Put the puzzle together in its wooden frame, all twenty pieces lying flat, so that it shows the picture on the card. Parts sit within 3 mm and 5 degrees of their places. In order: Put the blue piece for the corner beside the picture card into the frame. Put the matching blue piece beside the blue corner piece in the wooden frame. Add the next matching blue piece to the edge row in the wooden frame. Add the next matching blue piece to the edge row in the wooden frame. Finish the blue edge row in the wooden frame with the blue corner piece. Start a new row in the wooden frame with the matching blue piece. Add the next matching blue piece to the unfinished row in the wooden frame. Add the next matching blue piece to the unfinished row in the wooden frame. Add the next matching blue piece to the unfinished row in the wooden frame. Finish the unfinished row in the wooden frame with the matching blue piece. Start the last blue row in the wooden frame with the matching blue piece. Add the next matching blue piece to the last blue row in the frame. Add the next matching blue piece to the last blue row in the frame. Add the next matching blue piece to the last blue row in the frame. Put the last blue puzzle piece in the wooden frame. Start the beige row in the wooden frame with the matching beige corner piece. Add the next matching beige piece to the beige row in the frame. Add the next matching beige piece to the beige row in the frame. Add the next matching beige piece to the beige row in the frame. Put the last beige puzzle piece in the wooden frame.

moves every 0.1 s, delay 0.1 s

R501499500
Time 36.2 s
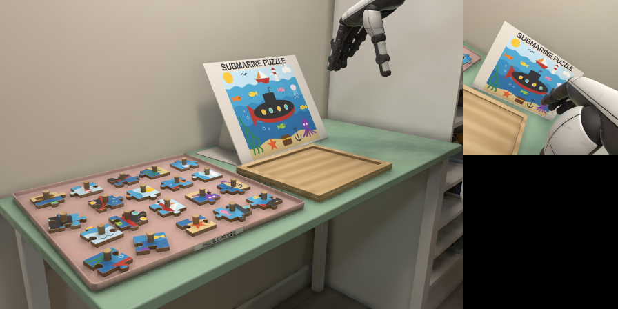C516 R578523525500600501444500583136t521485675i530648677m506649678r482650673l460647646e667424429

B500503500
B500510500
B501520500
B501529500
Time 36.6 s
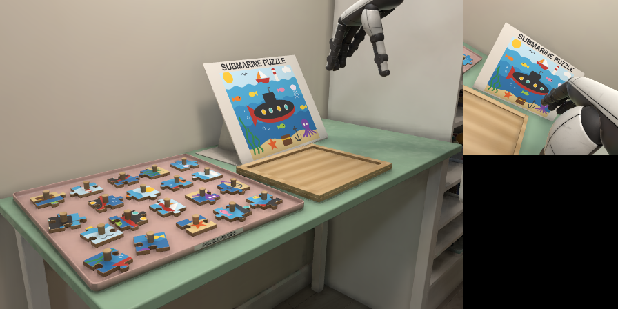C516 R576522523500600500444500583136t521485675i530648677m506649678r482650673l460647646e666424427

B501539500
R499500499 B501547500
R499500499 B501554500
B501560500
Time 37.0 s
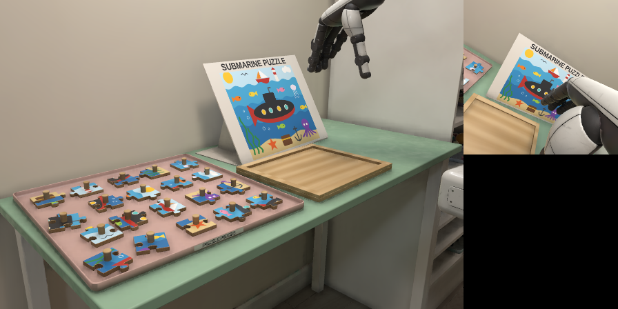C516 R561523513500600500444500583136t521485675i530648677m506649678r482650673l460647646e652424419

B502563500
B502566500
B502567500
B502569500
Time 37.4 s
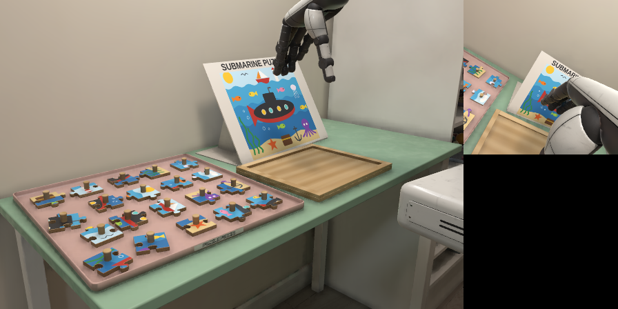C516 R534523496500600500444500583136t521485675i530648677m506649678r482650673l460647646e623424400

B501566500
B501564500
B502558500
B502553500
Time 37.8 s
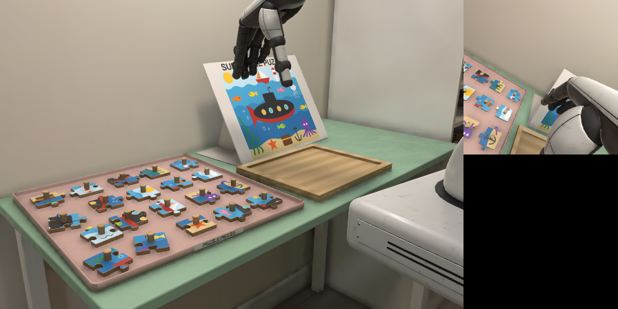C516 R510523481501600501444500583136t521485675i530648677m506649678r482650673l460647646e600424385

B501545500
B501537500
B501530500
B500520500
